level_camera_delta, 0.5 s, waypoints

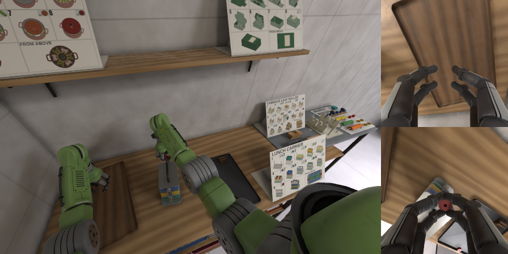R -139 657 508, 0 100 0, 60 0 80, 0, tips 19 -8 146, 18 5 146, -18 9 145, -18 -5 146. L -454 691 349, 0 100 0, -99 0 -17, 27, tips 18 21 147, 18 -21 147, -18 -22 147, -18 22 147. Base. Camera 1689, 0 65 76, 100 0 0

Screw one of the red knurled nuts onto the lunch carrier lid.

R499500500500500500501t500503499i500496499m500497499r500503499 L500500500500500500501t500501500i500500500m500500500r500500500 B500500500
